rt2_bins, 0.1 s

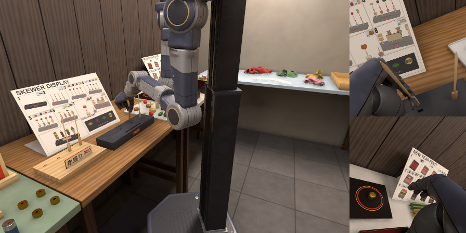R 41 -560 253, 15 -31 -94, 40 -85 34, 96, tips 15 -12 123, 21 106 124, 4 106 125, -13 107 122, -28 104 102. L 301 -169 112, -12 -30 -95, -86 51 -6, 0, tips 15 -37 124, 17 -51 125, 7 -45 63, -10 -43 56, -22 -42 51. Base. Camera 200 857 497, -12 -91 -39, -99 13 -1

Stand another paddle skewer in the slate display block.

0 128 128 128 128 128 128 0 128 128 128 128 128 128 128 128 128 128 128 128 128 128 128 128 128 128 128 128 128 255 128 128 128 128 128 128 128 128 128 128 128 128 128 128 128 128 128 128
